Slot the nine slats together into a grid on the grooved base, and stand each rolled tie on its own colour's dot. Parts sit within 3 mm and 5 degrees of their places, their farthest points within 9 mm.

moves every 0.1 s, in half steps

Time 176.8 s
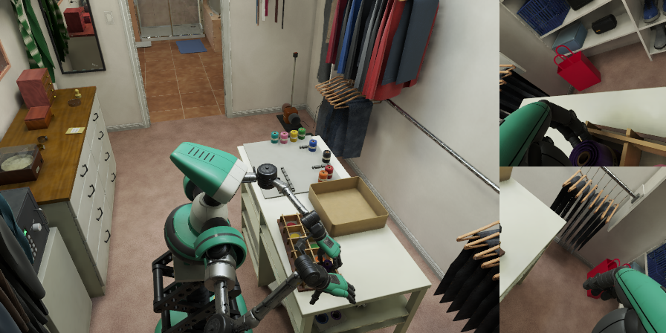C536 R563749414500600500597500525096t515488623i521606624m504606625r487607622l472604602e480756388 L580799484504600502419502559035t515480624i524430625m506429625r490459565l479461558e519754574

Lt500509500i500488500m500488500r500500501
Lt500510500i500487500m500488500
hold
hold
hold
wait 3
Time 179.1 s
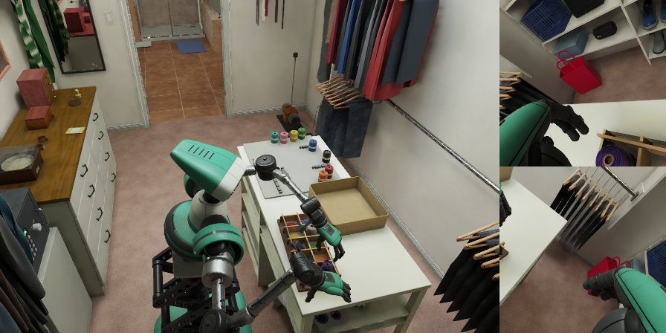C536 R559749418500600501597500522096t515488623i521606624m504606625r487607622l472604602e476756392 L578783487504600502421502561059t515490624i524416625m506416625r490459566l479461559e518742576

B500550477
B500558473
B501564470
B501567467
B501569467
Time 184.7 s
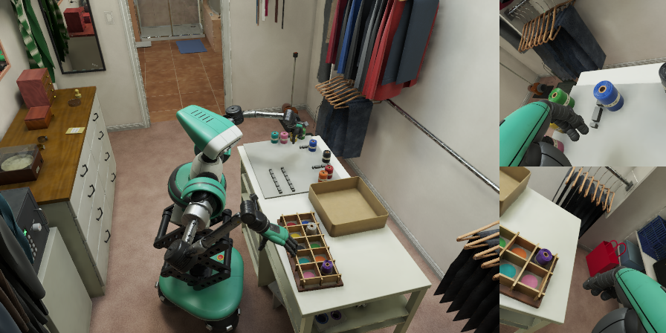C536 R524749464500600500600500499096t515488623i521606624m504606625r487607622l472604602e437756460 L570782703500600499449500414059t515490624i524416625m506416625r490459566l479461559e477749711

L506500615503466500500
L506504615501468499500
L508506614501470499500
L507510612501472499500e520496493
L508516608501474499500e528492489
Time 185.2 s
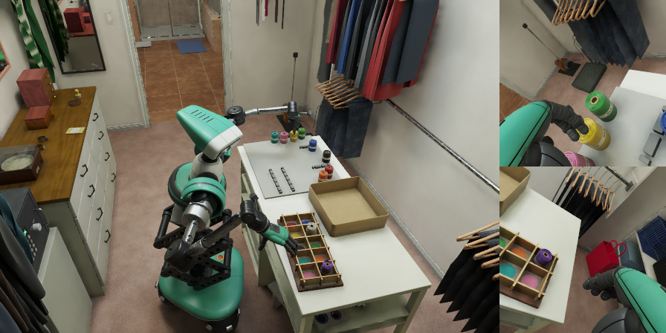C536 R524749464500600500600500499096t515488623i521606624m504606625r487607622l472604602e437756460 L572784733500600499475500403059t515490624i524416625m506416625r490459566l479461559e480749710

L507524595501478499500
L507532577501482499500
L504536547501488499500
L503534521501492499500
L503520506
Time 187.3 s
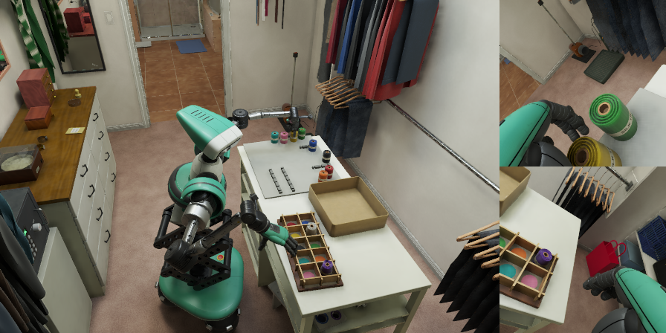C536 R524749464500600500600500499096t515488623i521606624m504606625r487607622l472604602e437756460 L573801750501600500490500401053t515488625i524419625m506419625r490459566l479461559e486753707

Li500506500m500505500
Lt500496500i500505500m500505500
Lt500496500
Lt500496500
Lt500499500
Lt500496499i500503499m500503499r500500498l500500499
Lt500495499r500500497l500500497
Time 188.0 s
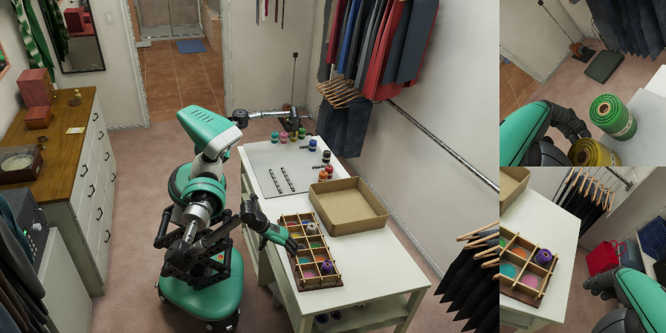C536 R524749464500600500600500499096t515488623i521606624m504606625r487607622l472604602e437756460 L573801750501600500490500401041t515482624i524426625m506426625r490459566l479461559e486753707

L500496500
L500486500i500502500m500502500r500500497l500500498
L500470500l500499498
L498446491501506501500m500502500r500499498
L498420477501514501500t500497500i500502500
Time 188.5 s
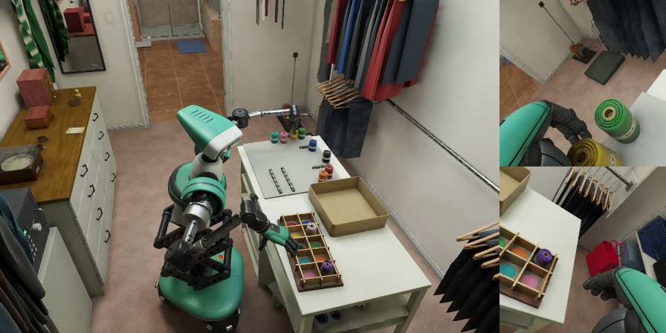C536 R524749464500600500600500499096t515488623i521606624m504606625r487607622l472604602e437756460 L573796749501600500488500401037t515480624i524428625m506428625r490459561l478460555e485752707

L496412453500520500500m500502500
L492422422499524501500e471480513
L489442397499528501500t500498500e468486512
L489460383499532501500r500500501l501501501e472494511
L490476378499534501500t500499500r500501502e477500510
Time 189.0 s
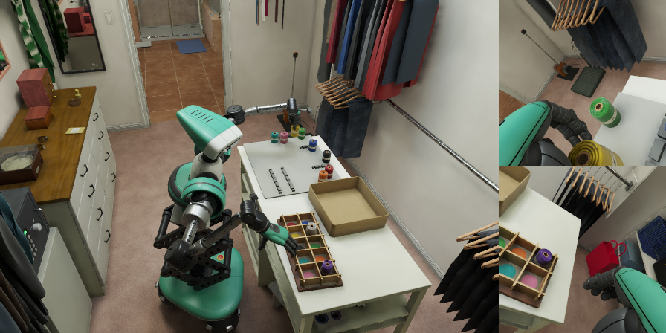C536 R524749464500600500600500499096t515488623i521606624m504606625r487607622l472604602e437756460 L571778729501600500466500406036t515480624i524429625m506429625r490459561l478460555e478748710

L489486373499536501500l501501502e484500506
L489494373499536501500r500500502
L489498373499538501500
L489502373499540501500l500500501
L487500372499542501500t500499500
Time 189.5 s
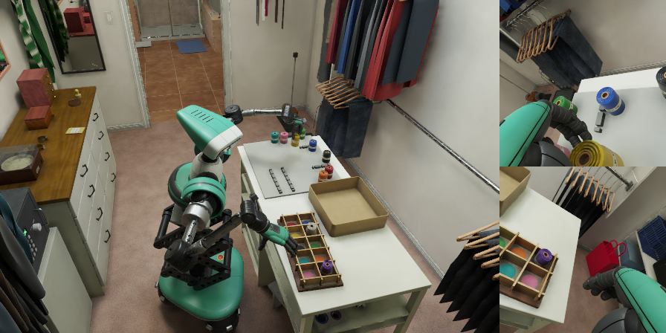C536 R524749464500600500600500499096t515488623i521606624m504606625r487607622l472604602e437756460 L568776696500600501438501422036t515480624i524429625m506429625r490459564l479461557e476748711

L487500372497542500500
L489500373497544500500r500501501e517488492
L489502373499544501500e523486490
L489500373499544501500l500500501e531484486
L487502375499544501500e536488484
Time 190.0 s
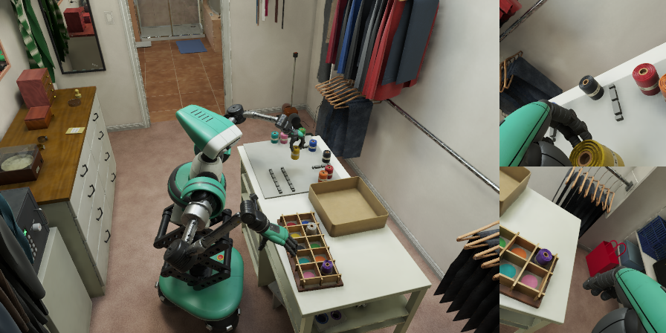C536 R524749464500600500600500499096t515488623i521606624m504606625r487607622l472604602e436756460 L565776664500600501413501451036t515481625i524429625m506429625r490460565l479461558e481746709

L490498375499544501500e539484478
L489498373499546501500e544486474
L487498375497546500500e547482469
L487500375497544500500e549484464
L488498376497544500500e551482457
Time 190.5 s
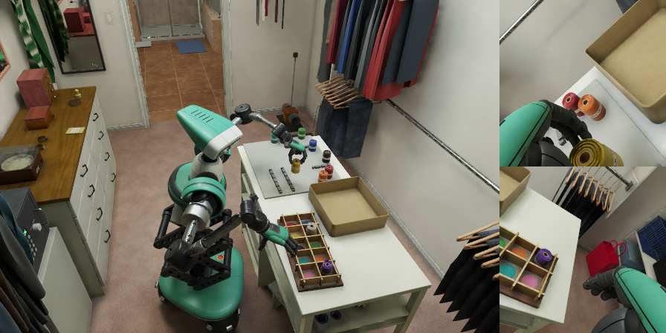C536 R524749464500600500600500499096t515488623i521606624m504606625r487607622l472604602e437756460 L562776631500600500401500489036t515481625i524429625m506429625r490460565l479461559e493741701

L488500376499544501500
L488498376500544500500
L488498376499542499500
L488498376499540499500e552486435
L490498375497540500500e549486429
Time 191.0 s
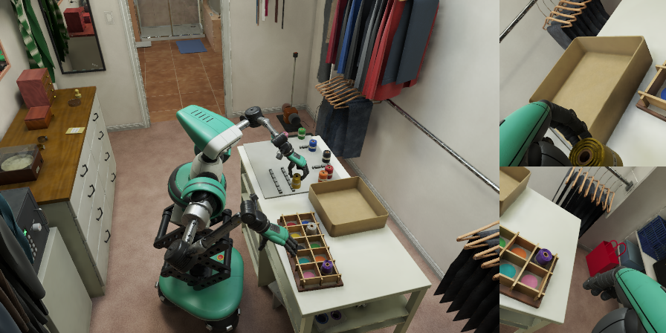C536 R524749464500600500600500499096t515488623i521606624m504606625r487607622l472604602e437756460 L559776599500600501404500527036t515481625i524429625m506429625r490460565l479461559e507738686

L490498375497540500500e548492422
L488500376497538500500e546498416
L488498376499536499500e540498413
L488500376499534499500e536502409
L488504376499534499500e531506405
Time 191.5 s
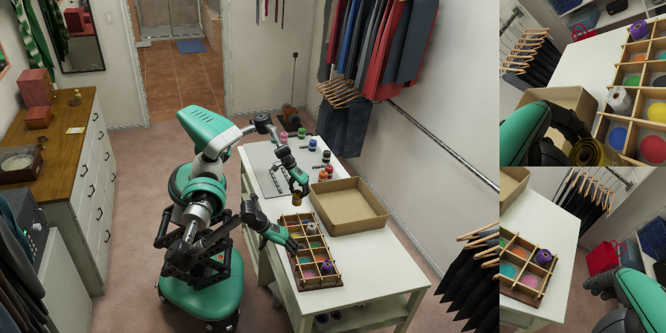C536 R524749464500600500600500499096t515488623i521606624m504606625r487607622l472604602e437756460 L556776566500600501419500558036t515481625i524429625m506429625r490460565l479461559e519737664

L490512380499530499500e524508406
L492512386499526499500e515506409
L493518405499522499500
L494522427497516500500
L498526453497512500500
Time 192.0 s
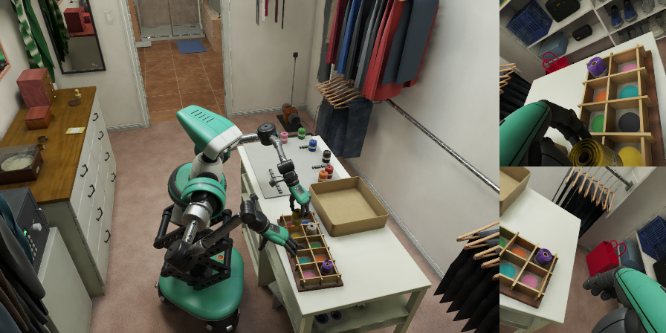C536 R524749464500600500600500499096t515488623i521606624m504606625r487607622l472604602e437756460 L553780539500600501434500575036t515481625i524429625m506429625r490460565l479461559e523740642

L500526473499508499500
L499524487
L500518494500502500500
L499514499
L500510500
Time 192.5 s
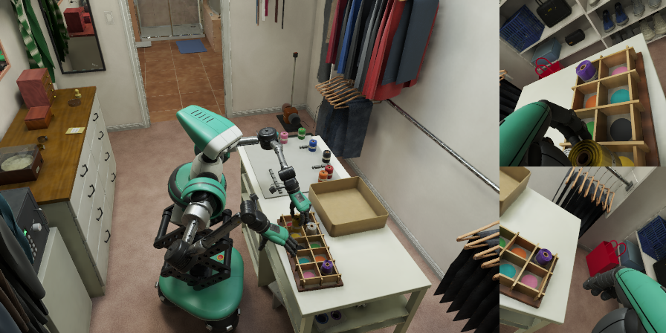C536 R524749464500600500600500499096t515488623i521606624m504606625r487607622l472604602e437756460 L553786535500600500437500578036t515481625i524429625m506429625r490460565l479461559e523743638

L499508501
hold
hold
hold
hold
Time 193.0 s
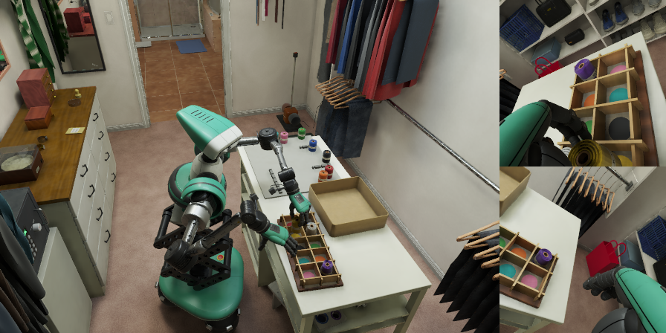C536 R524749464500600500600500499096t515488623i521606624m504606625r487607622l472604602e437756460 L553787535500600500437500578036t515481625i524429625m506429625r490460565l479461559e523744639

hold
L501506499499500499500
L501514499497500500500
L499524499497500500500
L500530500
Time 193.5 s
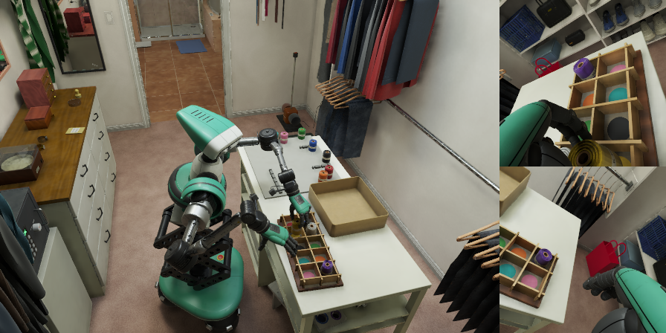C536 R524749464500600500600500499096t515488623i521606624m504606625r487607622l472604602e437756460 L553790535500600499437501578036t515481625i524429625m506429625r490460565l479461559e524745639

L500534500e501508501
L500534500
L499528499
L499524501
L499516501
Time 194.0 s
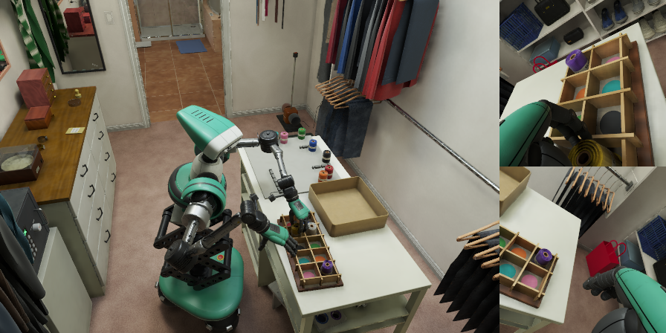C536 R524749464500600500600500499096t515488623i521606624m504606625r487607622l472604602e437756460 L553798535501600499437501578036t515481625i524429625m506429625r490460565l479461559e524748639

L500510500
L500504500
hold
hold
hold
Lt500501500i500497500m500497500
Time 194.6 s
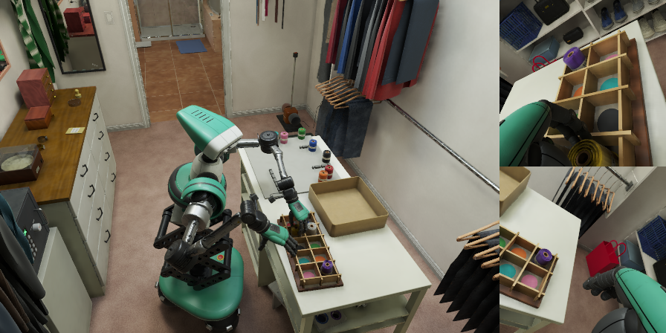C536 R524749464500600500600500499096t515488623i521606624m504606625r487607622l472604602e437756460 L553800535501600499437501578036t515481625i524429625m506429625r490460565l479461559e524749639

L500498500t500506500i500491500m500491500r500500501
Lt500509500i500488500m500488500l500500501
Lt500508500i500490500m500490500
hold
hold
hold
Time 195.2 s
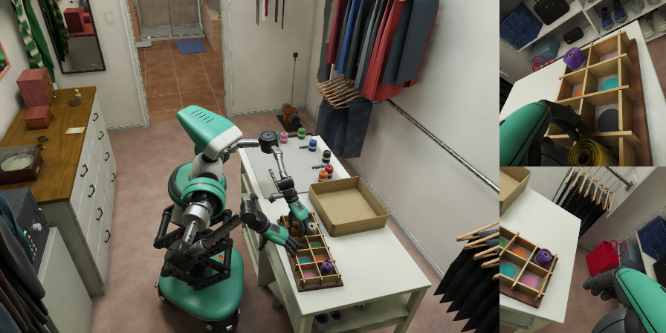C536 R524749464500600500600500499096t515488623i521606624m504606625r487607622l472604602e437756460 L553800535501600499437501578059t515490625i524416625m506416625r490460566l478461560e524749639

hold
hold
L500482500
L501462504
L510440520500496500500
L520432541500492500500
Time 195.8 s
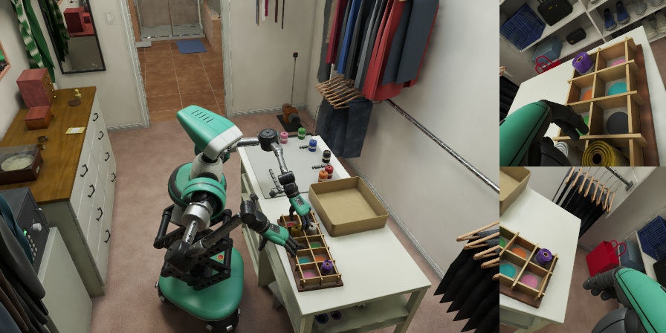C536 R524749464500600500600500499096t515488623i521606624m504606625r487607622l472604602e437756460 L555791537501600499436501576059t515490625i524416625m506416625r490460566l478461560e524746640

L533440567500488500500e494470551
L543458587500486500500e492478566
L548474599500482500500e490488573
L551484602501482501500e487496573
L551492602501482501500e486502569
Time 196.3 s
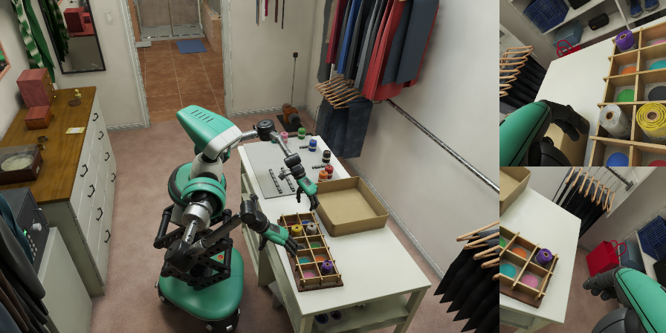C536 R524749464500600500600500499096t515488623i521606624m504606625r487607622l472604602e437756460 L567783561501600499425501567059t515490625i524416625m506416625r490460566l478461560e522742657

L553494601501480501500e484502563
L550500600500480500500e483504559
L550500600500480500500
L550500603500478500500
L551500602501478501500
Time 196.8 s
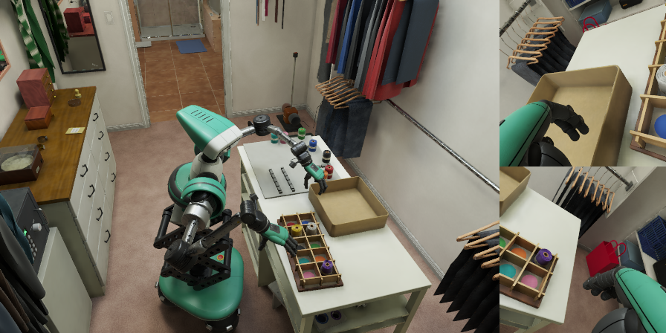C536 R524749464500600500600500499096t515488623i521606624m504606625r487607622l472604602e437756460 L580782587501600498414501551059t515490625i524416625m506416625r490460566l478461560e517743673

L551500602503478500500
L553500601503478500500e478500538
L553498601500478500500e478500536
L551498602500478500500e481502530
L550502600500480500500e483504526
